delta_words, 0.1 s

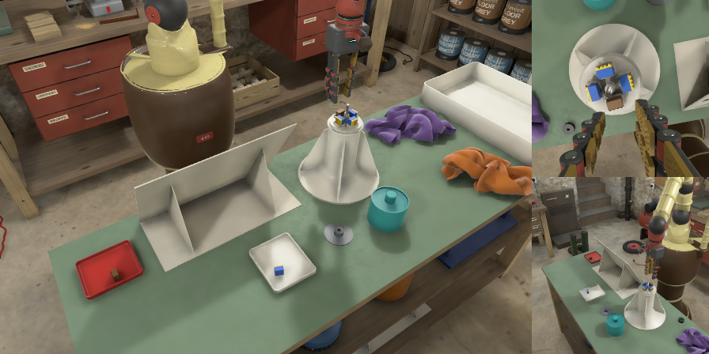R 186 568 935, -1 100 0, -92 -1 -39, 35. Camera 1637, -1 68 73, 100 2 0

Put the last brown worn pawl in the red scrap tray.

R right 1 down 2 away 8 ccw 11
